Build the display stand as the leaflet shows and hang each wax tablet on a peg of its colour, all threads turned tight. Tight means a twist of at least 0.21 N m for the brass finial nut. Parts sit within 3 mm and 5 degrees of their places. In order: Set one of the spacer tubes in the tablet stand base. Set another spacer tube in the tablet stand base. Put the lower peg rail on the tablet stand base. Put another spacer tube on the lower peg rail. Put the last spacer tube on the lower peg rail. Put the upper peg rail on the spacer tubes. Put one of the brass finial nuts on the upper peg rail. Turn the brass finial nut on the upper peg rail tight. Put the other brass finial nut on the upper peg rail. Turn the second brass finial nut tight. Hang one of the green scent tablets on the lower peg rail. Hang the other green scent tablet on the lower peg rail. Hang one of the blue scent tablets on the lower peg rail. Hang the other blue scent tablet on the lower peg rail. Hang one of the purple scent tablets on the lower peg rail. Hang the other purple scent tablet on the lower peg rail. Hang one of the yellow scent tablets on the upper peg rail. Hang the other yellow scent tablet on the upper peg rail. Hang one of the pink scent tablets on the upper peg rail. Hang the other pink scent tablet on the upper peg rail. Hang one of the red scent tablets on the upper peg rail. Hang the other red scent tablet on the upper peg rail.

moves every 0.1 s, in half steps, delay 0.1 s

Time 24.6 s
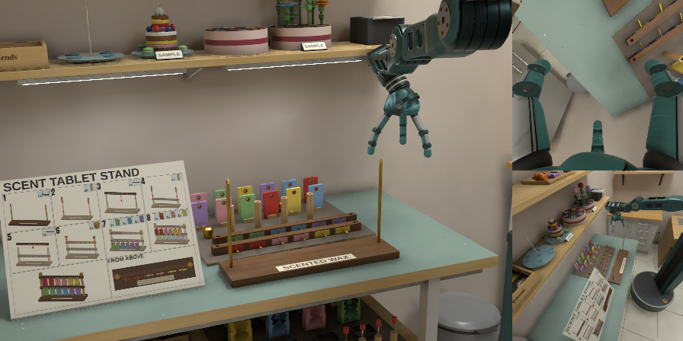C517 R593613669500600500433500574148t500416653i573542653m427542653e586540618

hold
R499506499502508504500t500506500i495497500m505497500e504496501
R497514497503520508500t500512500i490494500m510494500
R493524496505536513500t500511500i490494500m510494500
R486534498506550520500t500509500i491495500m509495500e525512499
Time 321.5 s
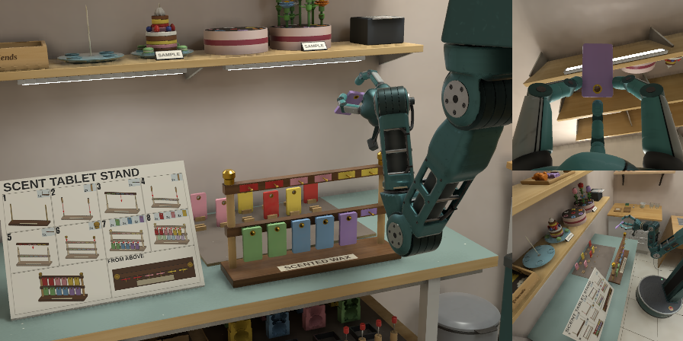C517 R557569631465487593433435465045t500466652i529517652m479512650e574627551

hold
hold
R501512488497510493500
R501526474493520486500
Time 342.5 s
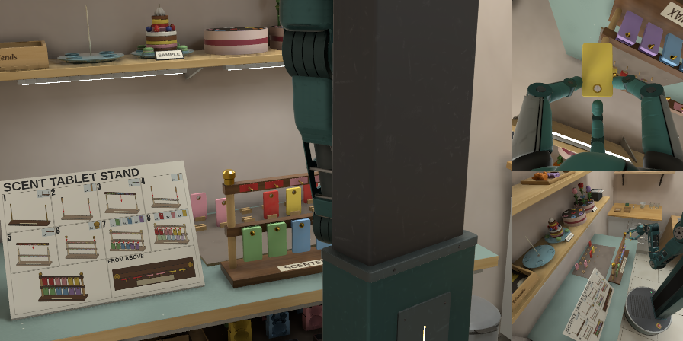C517 R572606616486565574401492488045t500466652i529517652m478512650e535616537

R482536509501516542500
R491520511501508524500
hold
Ri493494498
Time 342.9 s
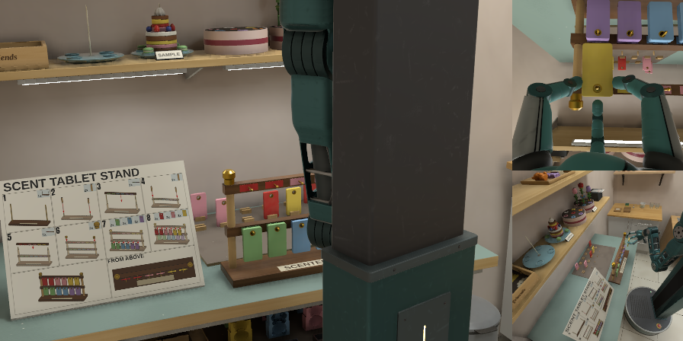C517 R567615617475558577408460500045t500466652i529517652m478512650e533617534

R498498499500500500500i493494498
Ri493494498
R500500500i493494498
R499502504i493494498
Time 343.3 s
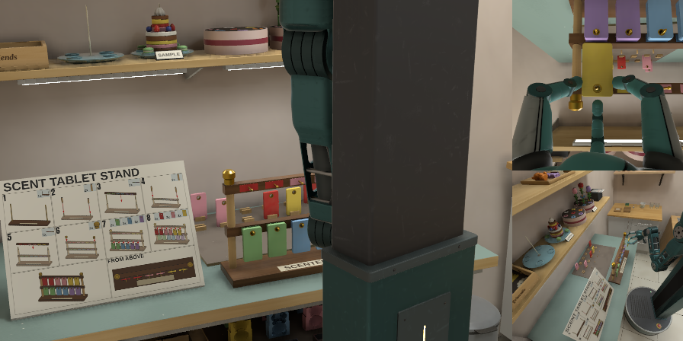C517 R567614617474558577409459500045t500466652i529517652m478512650e533617534

R498502511i493494498
R495502518i493494498
R493502524i493494498
R492502526i493494497
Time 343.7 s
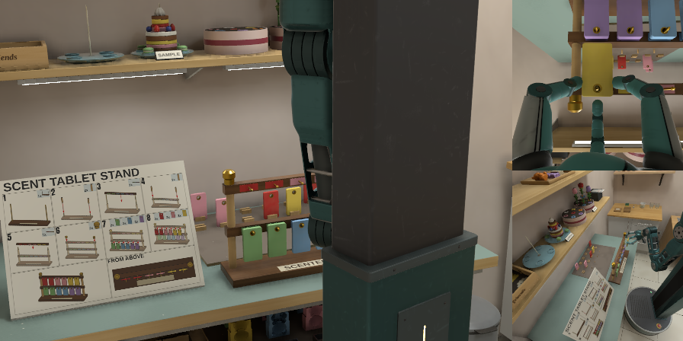C517 R566615619474558577409459500045t500466652i529517652m478512650e533617535

R493502522i493494497
R496502514i493494497
Ri493494498
Ri493494498
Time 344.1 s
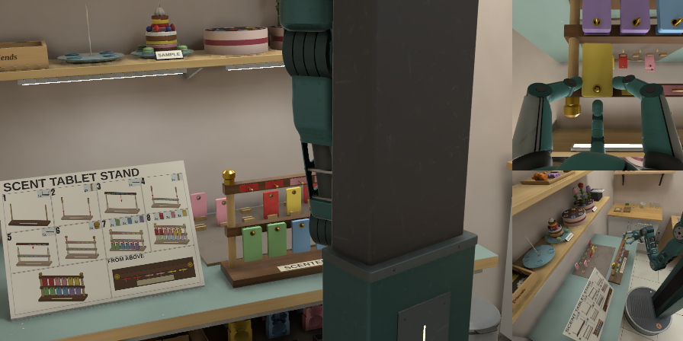C517 R565615623474558577409459500045t500466652i529516652m478512650e534616537

Ri493494498
Ri493494498
Rt500504499i496497499
Rt500499500i499500500
Ri501500500m499501500
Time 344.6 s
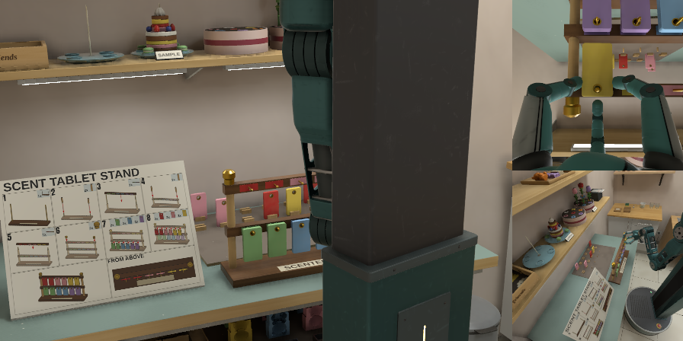C517 R565615623474558577409459500045t500466652i529517652m478512650e534616537

Rt500498500i501501500m498501500
Rt500498500i502501500m497502500
hold
hold
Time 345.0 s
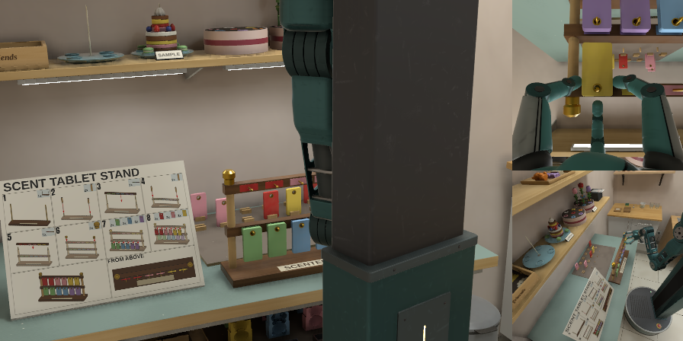C517 R565615623474558577409459500049t500464652i530517653m477513650e534616537

Rm495503501
R501492491t500501500m494503502
R507480476m494503502
R512466465t500497500i503502500m493504501
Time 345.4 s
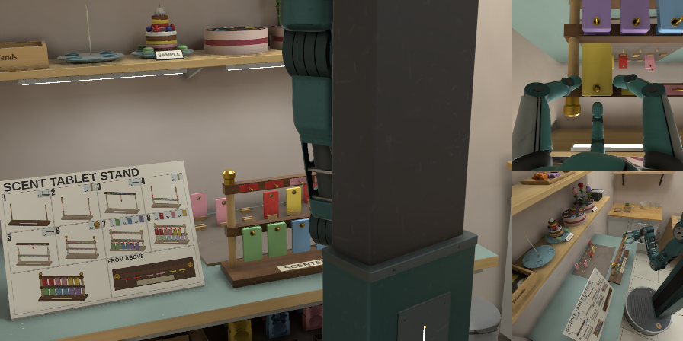C517 R565615623474558577409459500054t500463652i531518653m473516651e534616537

R513458458
R509452468499496490500
R501452491499488473500
R487452523497480462500
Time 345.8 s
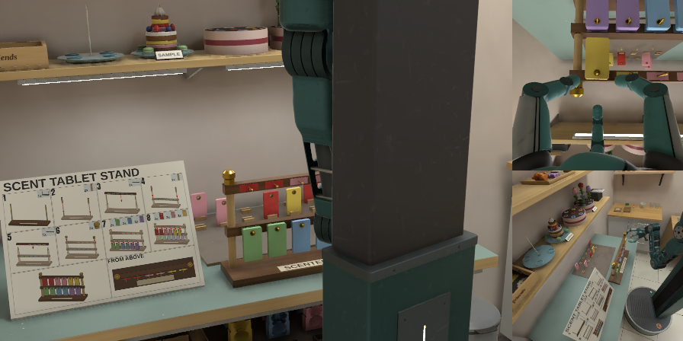C517 R568606615476559577407462500063t500460652i534520653m466520652e537616538

R472452556497472457500
R461462584497466462500
R454478604494466472500
R449498613494470484500
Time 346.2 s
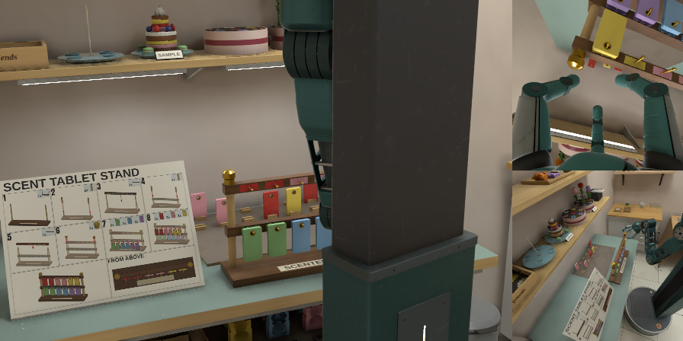C517 R562597625479567571402490481063t500460652i534520653m466520652e539612550

R448514614493474493500
R448528610491480499500
R449540605491488503500
R449552601490496508500
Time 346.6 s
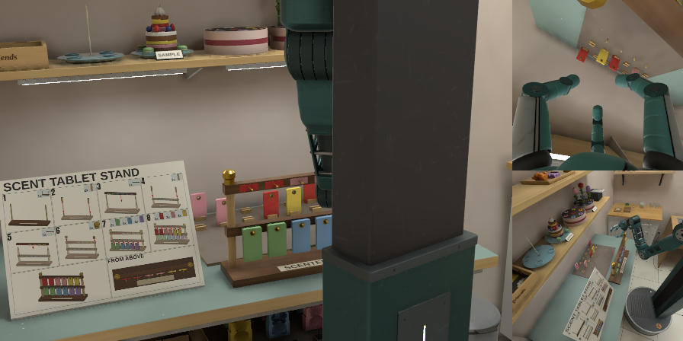C517 R551599650471573562408496462063t500460652i534520653m466520652e538605566

R450562596489502512500
R451570592492510516500
R448574588496518517500
R446578584498526518500
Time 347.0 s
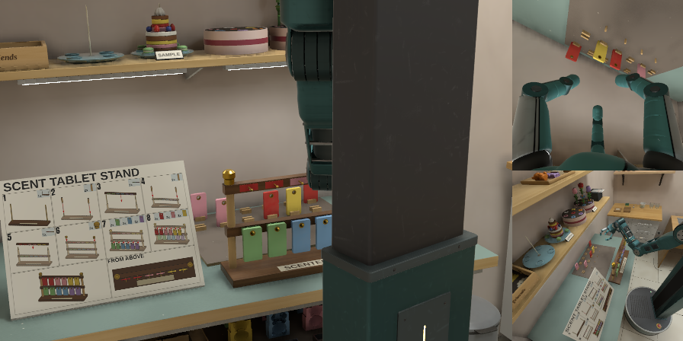C517 R540612671465576555409485462063t500460652i534520653m466520652e534599576

R447580580502532518500
R451582573505536518500
R457580565505536518500
R466572554505534518500
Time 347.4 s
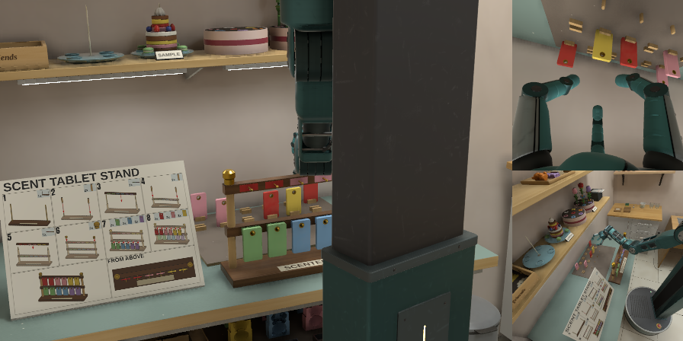C517 R528629689468571563405473482063t500460652i534520653m466520652e527593584

R476558537504528515500
R488540518502518511500
R497520505
R503506499499504502500
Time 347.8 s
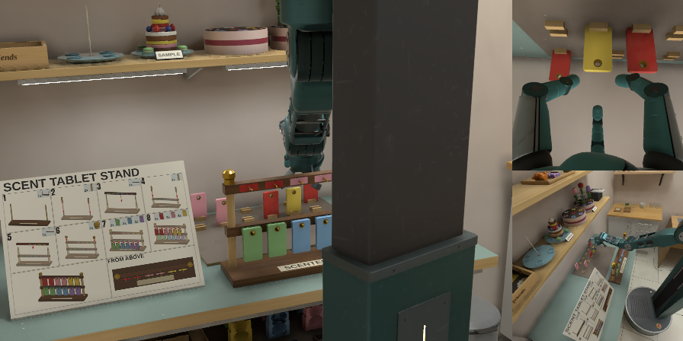C517 R522641698473566570407463499063t500460652i534520653m466520652e523584592

hold
hold
hold
R501520498504500501500
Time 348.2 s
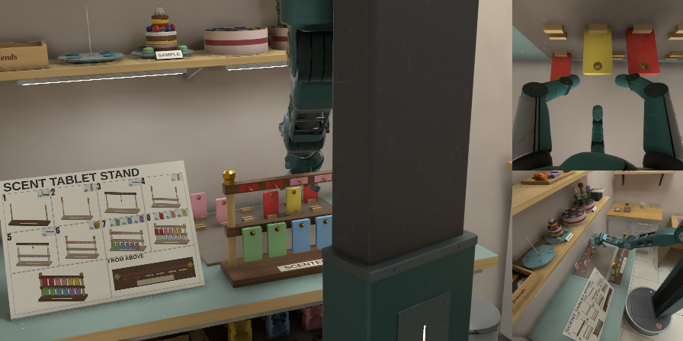C517 R522641698474566570407463500063t500460652i534520653m466520652e522583593

R501538498508498503500
R501540498509498504500
R500530500508500503500t500502500i497498499m502499500
R498520499t500505500i495497499m504498500
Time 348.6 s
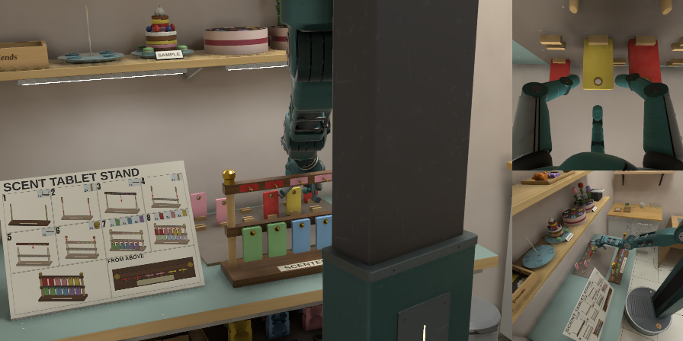C517 R522648698472562573408461497063t500460652i534520653m466520652e523583593

Ri495497500
Rt500505500m504498500
Rt500504500i497498500m504498500
Rt500501500i499499500m500500501
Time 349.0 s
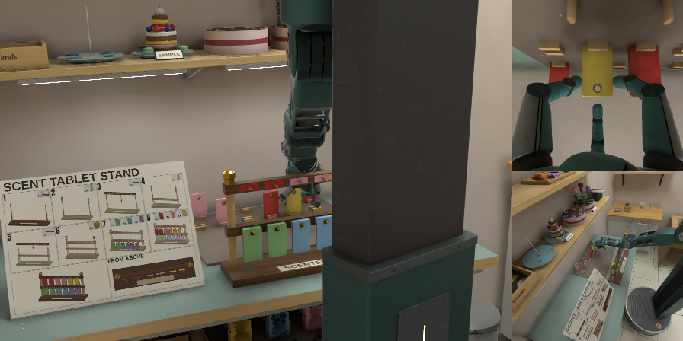C517 R522650698472561574408461497054t500465652i530517653m470517652e523581594

Rt500503499i494497498m503498499
Rt500506498i490495497m507496498
R500498500
R500486500498500499500t500507498i491495497m506497498
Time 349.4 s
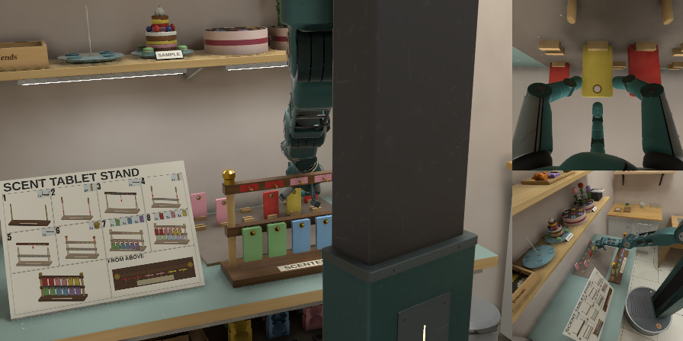C517 R522650698472561574408461497048t500466652i529517652m474515651e523581594

R500472500494500498500
R500464500492500497500
R500466500492500497500
R498480499
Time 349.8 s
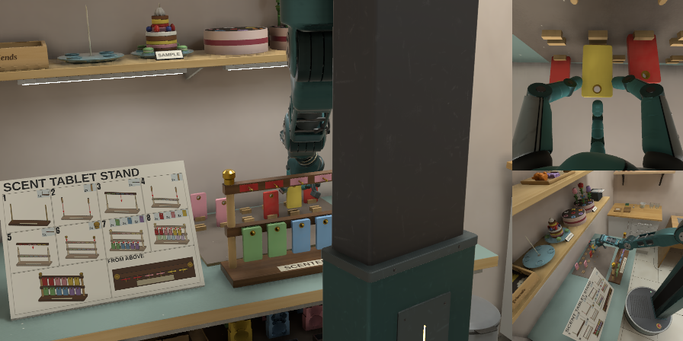C517 R522644698473565571407462499045t500466652i528516652m478513650e523583593

hold
hold
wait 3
R503498499
hold
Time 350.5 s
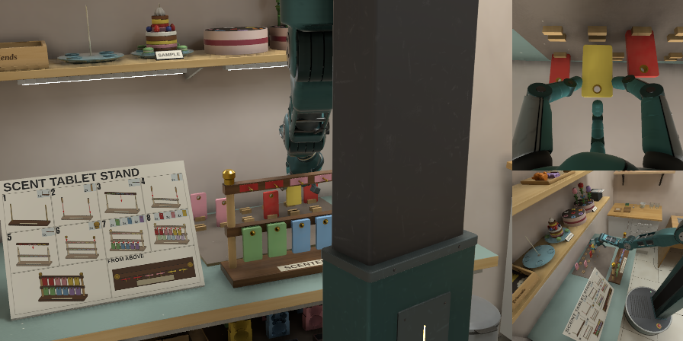C517 R522642698473566570407462500045t500466652i528516652m478513650e523583592

hold
hold
R500496500
R500482500e500482500
R500466500e499462502
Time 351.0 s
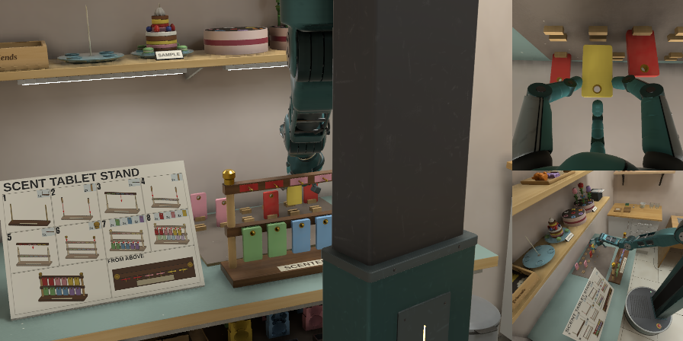C517 R522642698473566570407462500045t500466652i528516652m478513650e523584592

R500456500e499454502
R501462498e500458500
R500472500e500470500
Re500488500
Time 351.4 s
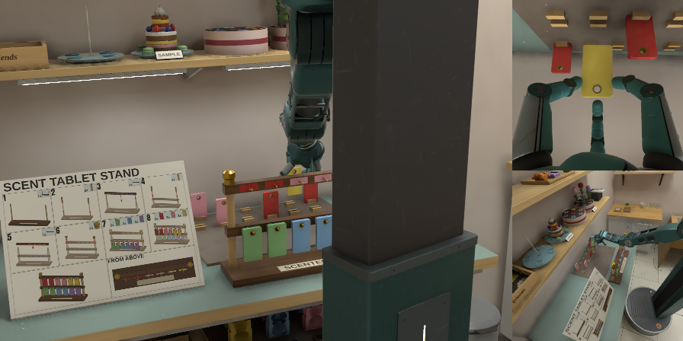C517 R522634698473566570407462500045t500466652i528516652m478513650e523575592

hold
hold
hold
hold
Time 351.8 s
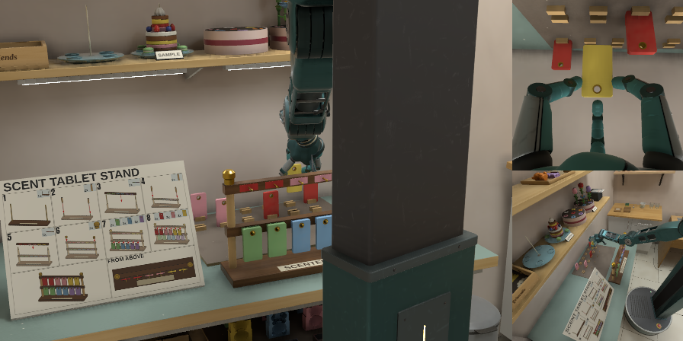C517 R522632698473566570407462500045t500466652i528516652m478513650e523573592

R511486488500498493500
R525470473497496486500
R536456457496492481500
R542442444497490476500
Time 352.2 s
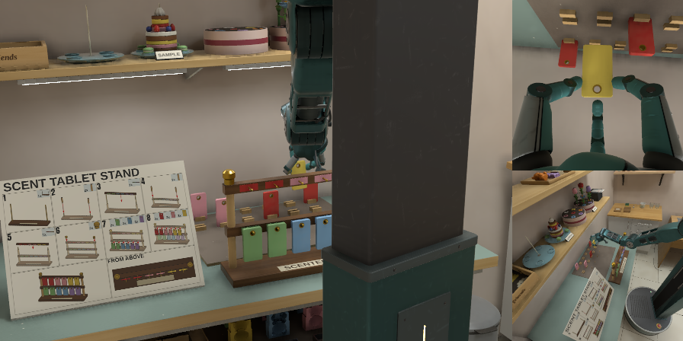C517 R526628694476568569405469498045t500466652i528516652m478513650e523578589

R547434430496488473500
R552428422497488472500
R557424418498486470500
R556422420498484467500
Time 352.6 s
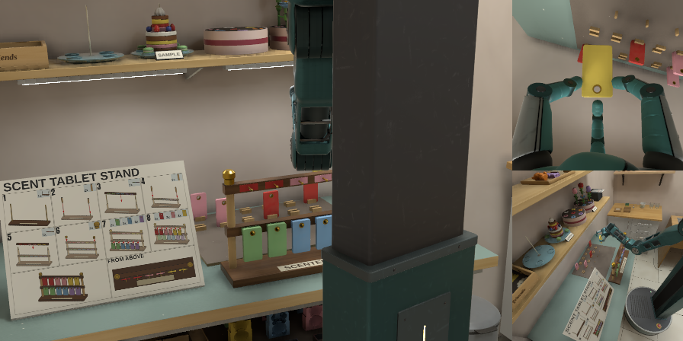C517 R535616680484573566401486491045t500466652i528516652m478513650e526589577

R557422418497484464500
R557422418497482464500
R554424418497482464500
R554426416496484463500
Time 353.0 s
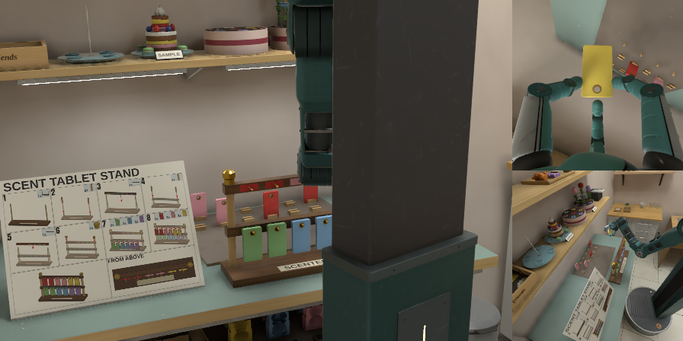C517 R550597660496577563404514477045t500466652i528516652m478513650e529595569

R552438407494488465500t500507498i492494498
R552448400495490468500
R543474396496494481500
R531506396498500496500
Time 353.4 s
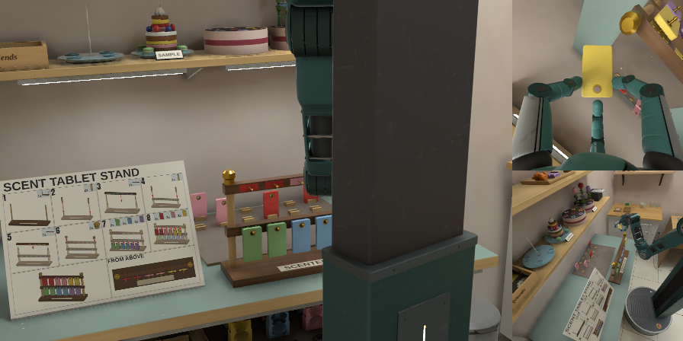C517 R561584639510579561412536468045t500466652i528516652m478513650e532599562

R513542401501508517500
R496570408504518541500
R481586425507526558500
R469590438509532566500
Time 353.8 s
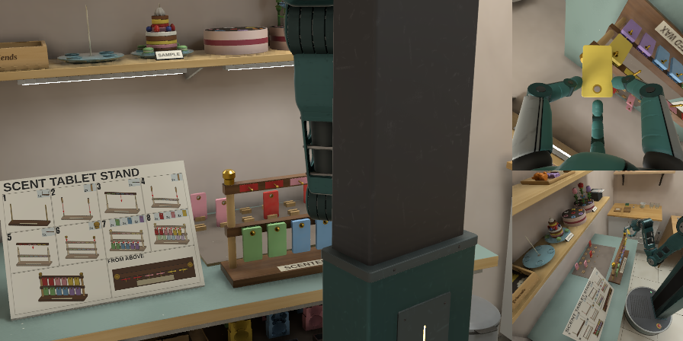C517 R562595618500578562404518477045t500466652i528516652m478513650e532605544

R465584459512534565500
R467572481514530562500i492494497
R473552497513522549500i492494497
R483532508510514536500i492494497
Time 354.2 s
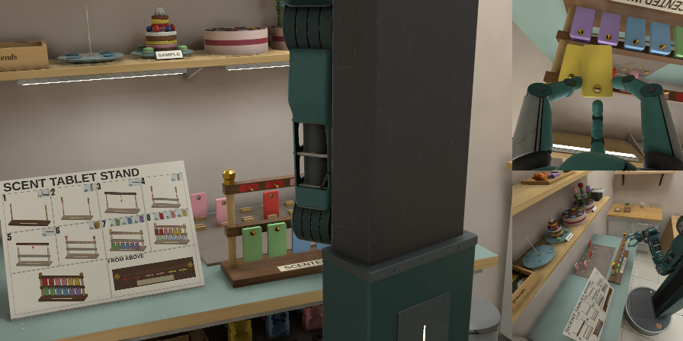C517 R555612611480567572404472499045t500466652i528516652m478513650e524608524

R491516511507506519500i492494497
R497506505i493494497
Ri493494497
R498500499498500499500i493494497
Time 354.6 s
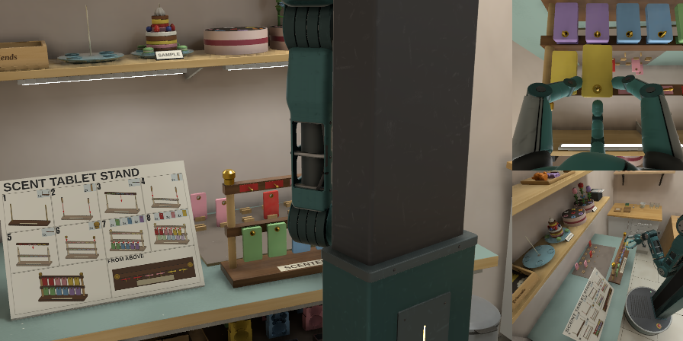C517 R553615612475561575408460502045t500466652i528516652m478513650e522608521

Ri493494497
Ri493494498
R499500504i493494498
R497502512i493494498
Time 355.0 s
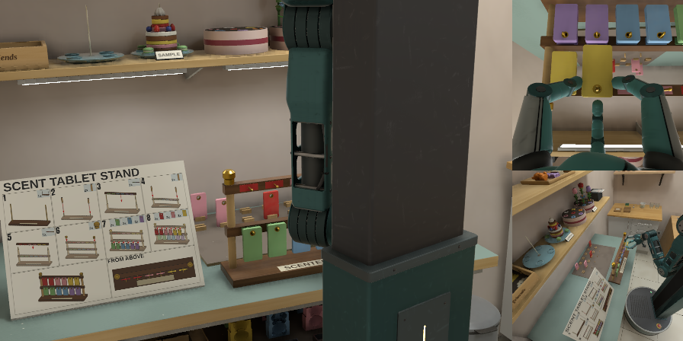C517 R552615612475562575408461502045t500466652i529516652m478513650e523608521

R494502520i492494497
R492500523i492494497
R490500522i492494497
R492504519i492494497
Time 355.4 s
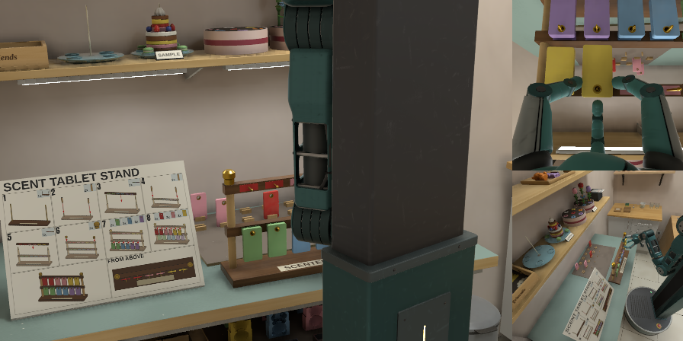C517 R551615616475562575408461502045t500466652i529516652m478513650e524608523

Ri492494498
R498500503i493494498
Ri493494498
Ri492494497
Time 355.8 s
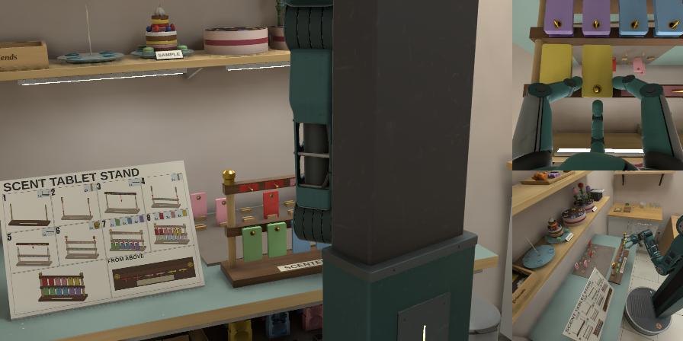C517 R550616618475562575408461502045t500466652i529517652m478513650e524608525

Ri493494498
Rt500503499i497497499
Rt500499500i501500500
Rm499501500
Rt500498500i501501500m498501500
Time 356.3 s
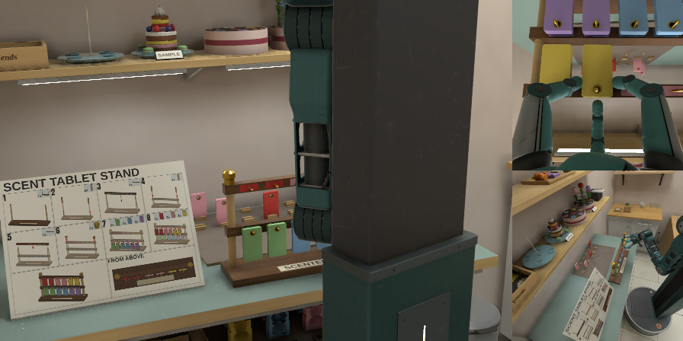C517 R550616618475562575408461502046t500465652i529517652m478513650e525608525

Rt500498500i502501500m497502500
Rm498501500
hold
R501500498
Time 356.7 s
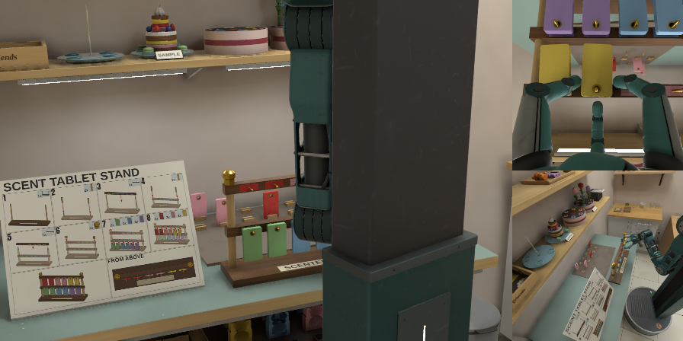C517 R550616618475562575408461502051t500463652i531518653m476514650e525608525

R503490488
R508476474m499501500
R512462465t500496500i503502500m492504502
R511454462501502503500t500497500m491505502
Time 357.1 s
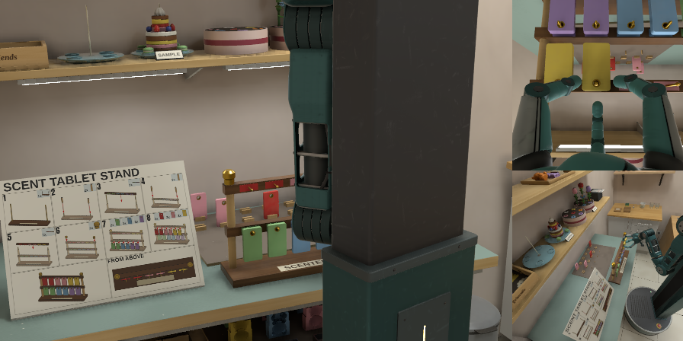C517 R551612615475562575408461502052t500463652i532518653m475514650e524608524

R498454489501508513500m492505502
R480456523501516527500m495503501
R457460558504524544500
R436466582506532557500
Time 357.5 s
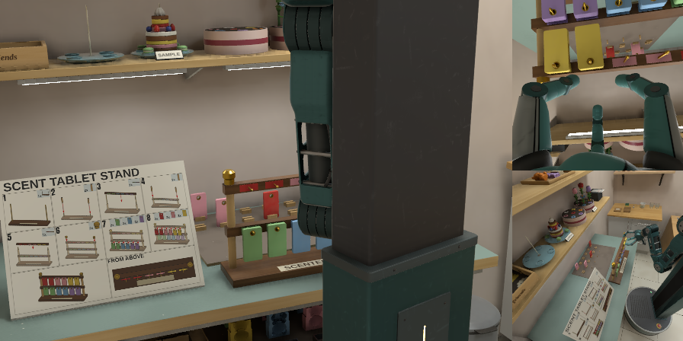C517 R549602615474557578415448510063t500460652i535520653m466519652e527608530

R423476593502536562500
R418488594502536562500
R413504591501534560500
R411518587500530558500
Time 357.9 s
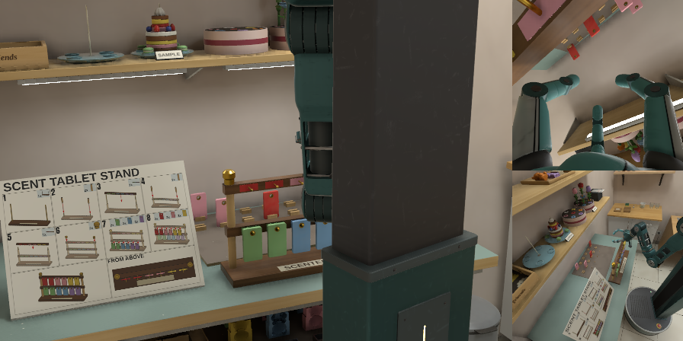C517 R532598635473543586451417526064t500460652i535520653m466520652e529606543

R408532583502528554500
R407544578504526551500
R407558568504522551500
R410570560503522553500
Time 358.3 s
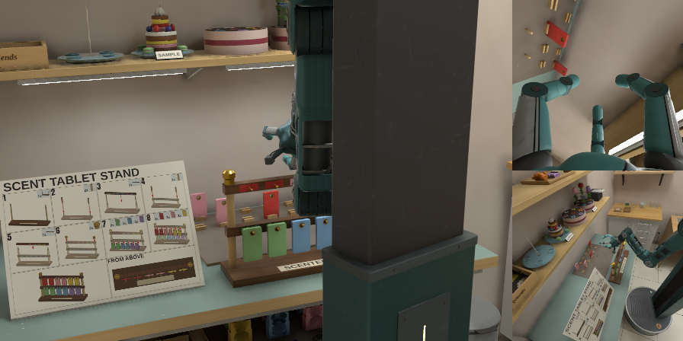C517 R512605653477531592494405531064t500460652i535520653m466520652e525604549

R412578557495524554500
R416578554485522555500
R415576556472520553500
R412572557457516550500
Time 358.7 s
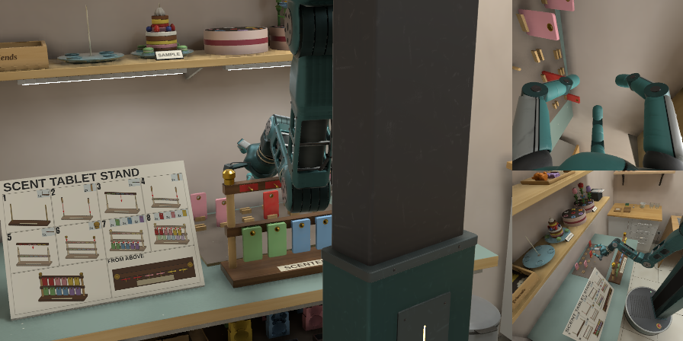C517 R492621665481530594537414535064t500460652i535520653m466520652e520603552

R420564552453510545500
R431556545454504539500
R445550535462502532500
R466542523471504526500
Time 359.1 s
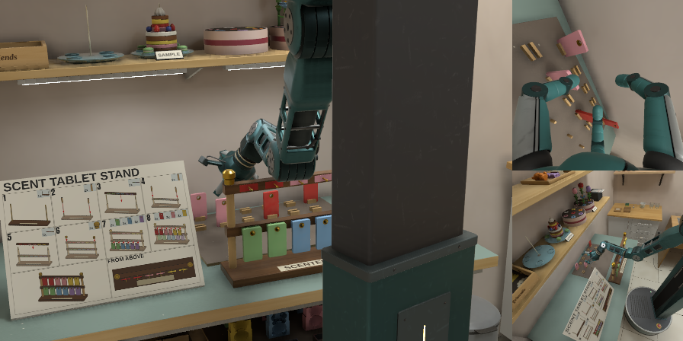C517 R475635676475553581563445555064t500460652i535520653m466520652e514593572

R484532513482506519500
R496516507492504509500
hold
hold
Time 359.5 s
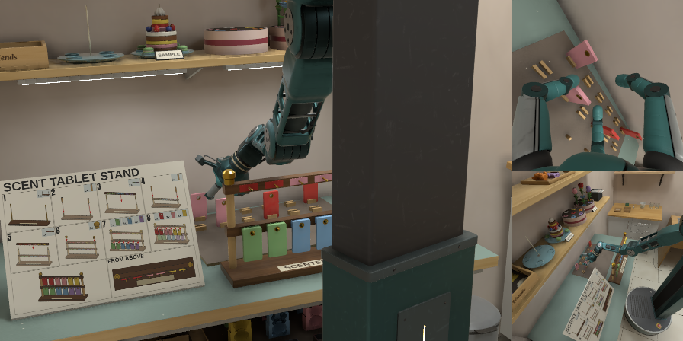C517 R471641678471559575570459559064t500460652i535520653m466520652e513584582

R503520499
R503538502
R503540502503500502500
R502534501505500503500t500502500i497498500m502499500
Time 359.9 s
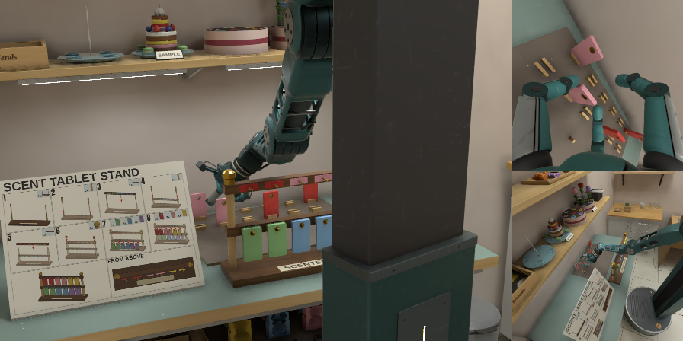C517 R472646678471558576570459559064t500460652i535520653m466520652e513582584

R500520500t500504500i495497500m504498500
Rt500504500
Rt500504500i495497500m504498500
R501500498t500504500m504498500
